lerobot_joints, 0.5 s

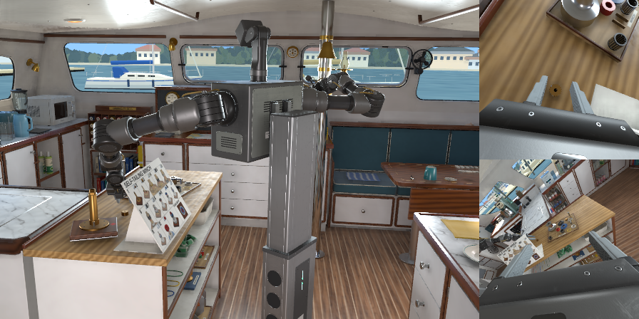R joints 97 135 -72 121 -47 43 -81, 261 -562 497, 82 43 -39, 31 -89 -33, 110. L joints 74 31 -115 73 -17 1 -98, 655 177 71, 39 -48 -79, -78 -63 0, 45. Torso joints 932. Camera -902 1335 707, 60 -77 -23, -79 -62 1
{"right_j1.pos": 96.7, "right_j2.pos": 134.9, "right_j3.pos": -71.6, "right_j4.pos": 120.9, "right_j5.pos": -46.9, "right_j6.pos": 43.2, "right_j7.pos": -80.5, "right_grip.pos": 100, "left_j1.pos": 73.9, "left_j2.pos": 30.9, "left_j3.pos": -114.6, "left_j4.pos": 73.1, "left_j5.pos": -16.8, "left_j6.pos": 1.1, "left_j7.pos": -97.9, "left_grip.pos": 41, "t1.pos": 932.5}

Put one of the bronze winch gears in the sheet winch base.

{"right_j1.pos": 96.7, "right_j2.pos": 134.9, "right_j3.pos": -71.6, "right_j4.pos": 120.9, "right_j5.pos": -46.9, "right_j6.pos": 43.2, "right_j7.pos": -80.5, "right_grip.pos": 100, "left_j1.pos": 73.2, "left_j2.pos": 30.7, "left_j3.pos": -114.7, "left_j4.pos": 72.3, "left_j5.pos": -16.3, "left_j6.pos": 1.3, "left_j7.pos": -98.3, "left_grip.pos": 41, "t1.pos": 932.4}
